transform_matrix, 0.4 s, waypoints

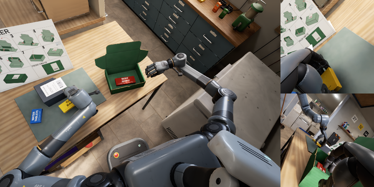R 545 -217 899, 3 54 -84, 5 84 54, 26, tips 17 25 123, 25 68 124, 6 68 125, -14 68 121. L 534 261 862, -4 8 -100, -93 -36 0, 48, tips 17 -14 124, 27 -79 125, 6 -78 125, -15 -77 120. Base. Camera 172 162 1645, 32 -32 -89, -35 -91 20
right matrix: -0.998 0.046 0.031 0.545 0.056 0.841 0.538 -0.217 -0.002 0.539 -0.842 0.899; gripper: 0.026; thumb: 0.017 0.025 0.123; index: 0.025 0.068 0.124; middle: 0.006 0.068 0.125; ring: -0.014 0.068 0.121
left matrix: 0.356 -0.934 -0.035 0.534 -0.930 -0.357 0.084 0.261 -0.091 0.003 -0.996 0.862; gripper: 0.048; thumb: 0.017 -0.014 0.124; index: 0.027 -0.079 0.125; middle: 0.006 -0.078 0.125; ring: -0.015 -0.077 0.120
base: 0.000 0.000 0.000

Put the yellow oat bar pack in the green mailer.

right matrix: -0.998 0.046 0.032 0.545 0.056 0.841 0.538 -0.217 -0.002 0.539 -0.842 0.899; ring: -0.015 0.069 0.121
left matrix: 0.354 -0.934 -0.039 0.529 -0.930 -0.356 0.086 0.256 -0.094 0.005 -0.996 0.897; gripper: 0.034; thumb: 0.018 -0.033 0.121; index: 0.026 -0.071 0.124; middle: 0.006 -0.067 0.123; ring: -0.015 -0.075 0.120
base: 0.000 0.000 -0.001
